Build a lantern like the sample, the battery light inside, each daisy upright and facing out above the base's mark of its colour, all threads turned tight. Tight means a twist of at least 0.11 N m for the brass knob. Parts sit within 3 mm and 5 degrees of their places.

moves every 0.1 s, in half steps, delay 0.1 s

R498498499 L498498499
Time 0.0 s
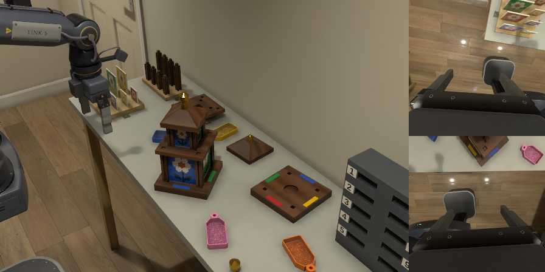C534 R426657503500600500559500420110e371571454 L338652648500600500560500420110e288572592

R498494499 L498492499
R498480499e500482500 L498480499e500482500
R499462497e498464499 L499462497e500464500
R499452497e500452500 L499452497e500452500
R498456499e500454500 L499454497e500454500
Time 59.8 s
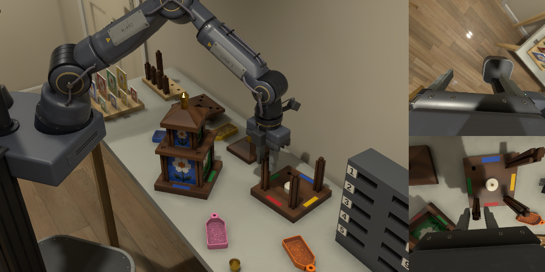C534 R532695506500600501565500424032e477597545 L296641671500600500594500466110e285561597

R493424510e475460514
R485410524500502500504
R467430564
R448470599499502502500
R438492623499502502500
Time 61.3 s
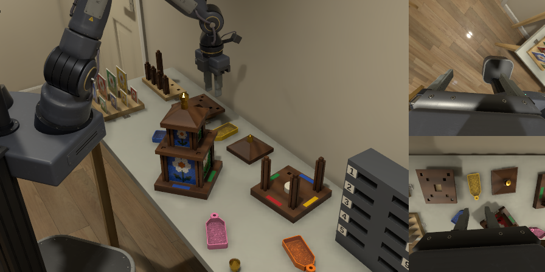C534 R497679579501600500560499420036e439568570 L296641671500600500594500466110e285561596

R441496622502502501500e453508552
R439498626
R441498622500504500500
R438498623
R439496626
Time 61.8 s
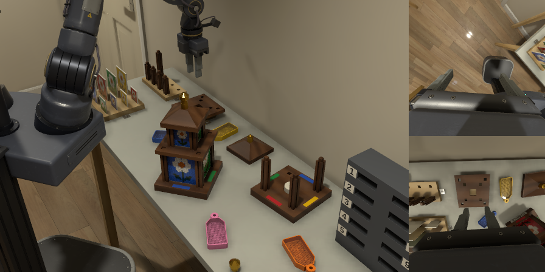C534 R481678612501600500558499419036e427570584 L296641671500600500594500466110e285561596

R441496622502502501500
R440498624502504501500
R441498622e459542557
R440498624502502501500
R441498622502502501500
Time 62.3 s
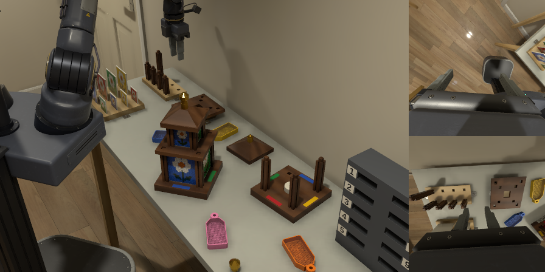C534 R466678644501600500556499417036e415578599 L296641671500600500594500466110e285561596

R440498624502504501500
R442496621
R442498621500502500500
R449508607500502500500
R458520589
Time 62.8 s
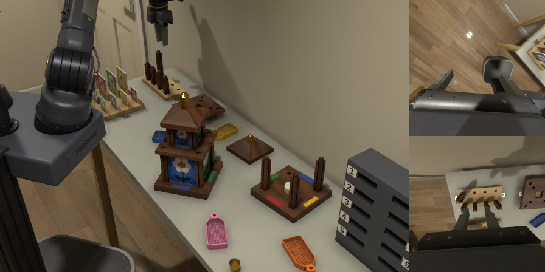C534 R449678679500600499554499416036e410598614 L296641671500600500594500466110e285561596

R477530553
R491538522
R498536504
R501528498
hold
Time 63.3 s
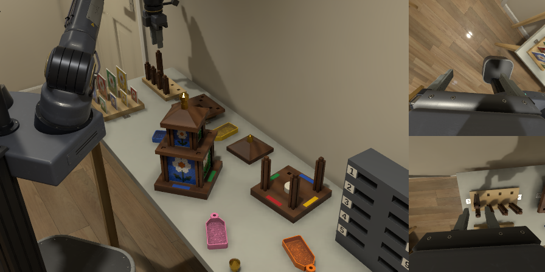C534 R446686686500600499554499416036e411607619 L296641671500600500594500466110e285561596

R502504496
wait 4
R502498496
hold
R504500497
R502500496
hold
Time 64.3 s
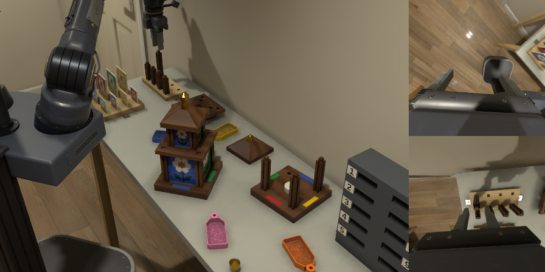C534 R446688686500600500554499416036e411607619 L296641671500600500594500466110e285561596

hold
R501510498502502501500e495510504
R501526498
R499538497
R499538497
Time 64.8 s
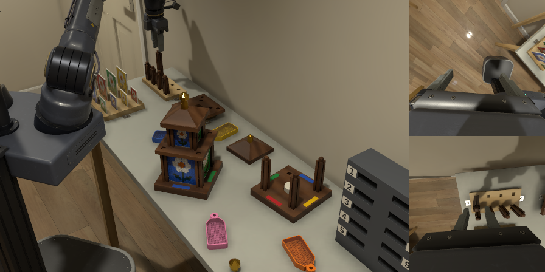C534 R446691686500600500553500415036e411610620 L296641671500600500594500466110e285561596

R501534498
R502528496
R502516496
hold
hold
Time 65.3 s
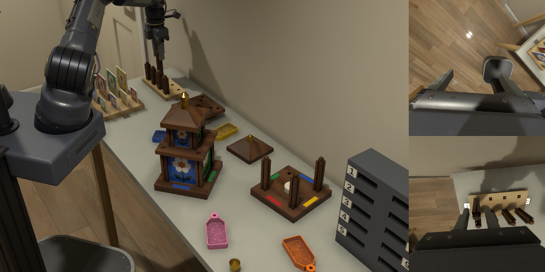C534 R446698686500600500553500415036e411612621 L296641671500600500594500466110e285561596

R501498498500500500472
hold
hold
hold
hold
hold
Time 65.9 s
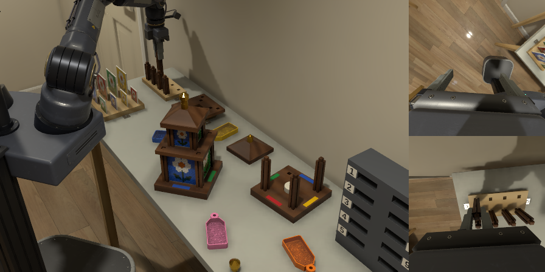C534 R446698686500600500553500415017e411613621 L296641671500600500594500466110e285561596

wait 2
R500476496
R505456491
R520446465
R541452434
R560464407500498500500
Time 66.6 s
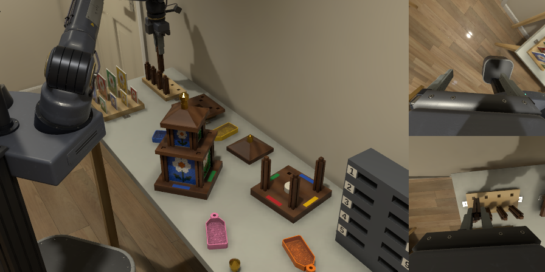C534 R449690682500600500553500415017e411607619 L296641671500600500594500466110e285561596

R572478387500496500500e517430459
R574488379e521440459
R574488379500498500500
R576488380500498500500
R575488381500496500500
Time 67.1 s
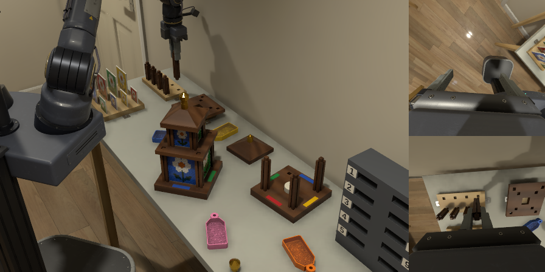C534 R467686654500600501555501417017e416589608 L296641671500600500594500466110e285561596

R577490378
R574490383498498499500
R574488383498498499500e545476458
R576488380498496499500e548480455
R574488379e552482453
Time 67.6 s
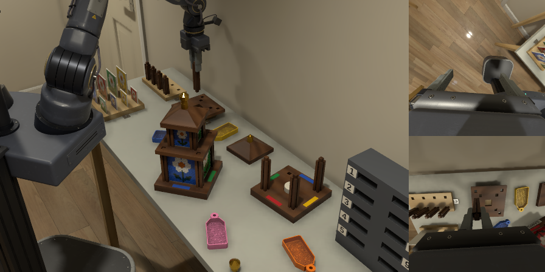C534 R488683621500600501558501418017e430578593 L296641671500600500594500466110e285561596

R574490379500498500500e554486452
R575488381500498500500e554492452
R575490381500496500500e554498453
R574488383
R573488380500498500500
